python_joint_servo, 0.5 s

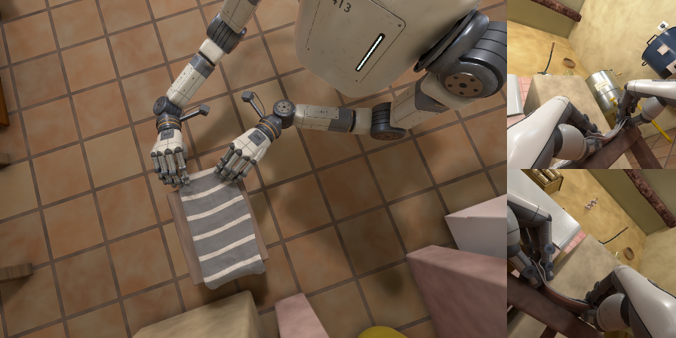R joints 8 20 -2 65 -37 68 61, 477 -136 322, 60 75 -27, 16 21 96, 0, tips 15 36 126, 21 51 126, 4 49 126, -13 48 122, -28 53 110. L joints -2 3 -61 90 -108 -58 107, 402 -79 321, 90 -12 -41, -42 -2 -91, 0, tips 15 -37 126, 21 -51 126, 3 -50 126, -12 -48 122, -28 -55 110. Torso joints 14. Camera 431 51 977, -12 -10 -99, -60 80 -1
right.servo_j([0.131, 0.355, -0.041, 1.138, -0.643, 1.193, 1.058])
right.gripper.move(0.000)
right.move_thumb(0.015, 0.036, 0.126)
right.move_index(0.021, 0.051, 0.126)
right.move_middle(0.004, 0.049, 0.126)
right.move_ring(-0.013, 0.048, 0.122)
right.move_little(-0.028, 0.053, 0.110)
left.servo_j([-0.043, 0.060, -1.059, 1.576, -1.885, -1.006, 1.867])
left.gripper.move(0.000)
left.move_thumb(0.015, -0.037, 0.126)
left.move_index(0.021, -0.051, 0.126)
left.move_middle(0.003, -0.050, 0.126)
left.move_ring(-0.012, -0.048, 0.122)
left.move_little(-0.028, -0.055, 0.110)
torso.move(0.014)

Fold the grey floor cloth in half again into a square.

right.servo_j([0.091, 0.514, -0.062, 1.290, -0.682, 1.140, 1.204])
right.move_thumb(0.019, 0.073, 0.108)
right.move_index(0.019, 0.032, 0.117)
right.move_middle(0.005, 0.038, 0.121)
right.move_ring(-0.013, 0.047, 0.121)
right.move_little(-0.028, 0.049, 0.110)
left.servo_j([-0.079, 0.017, -1.090, 1.620, -1.846, -1.018, 1.950])
left.move_thumb(0.019, -0.073, 0.109)
left.move_index(0.019, -0.031, 0.117)
left.move_middle(0.005, -0.038, 0.121)
left.move_ring(-0.012, -0.048, 0.121)
left.move_little(-0.027, -0.049, 0.110)
